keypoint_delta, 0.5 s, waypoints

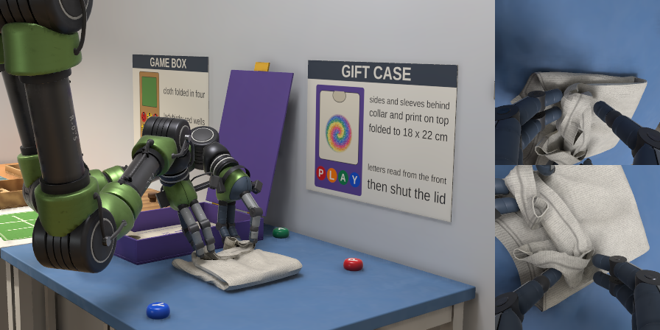R -90 405 1503, 37 91 -19, 28 -30 -91, 36, tips 0 -27 145, 12 25 146, -12 26 146. L -5 406 1581, 21 90 -38, 62 -42 -66, 36, tips 0 28 145, 12 -26 146, -12 -26 146. Base. Camera 454, 0 16 99, 100 0 0

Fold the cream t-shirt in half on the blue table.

R510495487479504528486515517t500499500i500500500m500501500 L512494485482519521479504526t500500500i500500500m500499500 B499500500
